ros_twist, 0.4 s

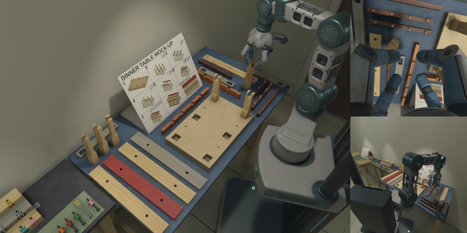R 246 -367 1053, 0 1 -100, 87 50 1, 44, tips 0 -32 157, 31 0 158, 0 31 158, -32 0 157. Base. Camera 342 727 1881, 16 -63 -76, -97 -24 0

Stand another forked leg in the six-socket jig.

twist: {linear: {x: 0.002, y: -0.116, z: -0.073}, angular: {x: 0.01, y: 0.00, z: 0.07}}
gripper: {position: 0.044}
thumb: {thumb_x: 0.000, thumb_y: 0.000, thumb_z: 0.000}
index: {index_x: 0.000, index_y: 0.000, index_z: 0.000}
middle: {middle_x: 0.000, middle_y: 0.000, middle_z: 0.000}
ring: {ring_x: 0.000, ring_y: 0.000, ring_z: 0.000}
cmd_vel: {linear: {x: 0.000, y: 0.000}, angular: {z: 0.000}}
